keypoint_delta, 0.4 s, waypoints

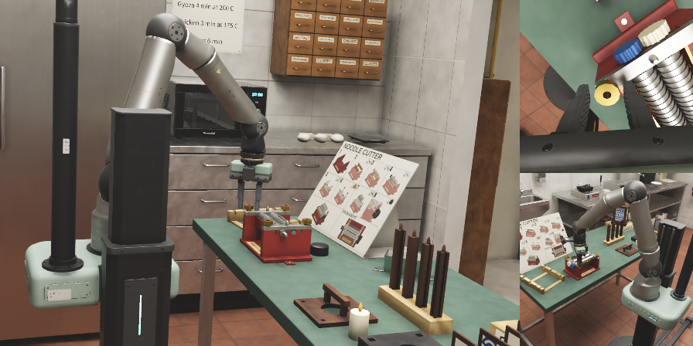R -1 443 1871, -1 100 0, 98 0 -18, 35. Camera 1407, 1 18 98, 100 -7 0

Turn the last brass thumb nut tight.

R500500500514500453487499547
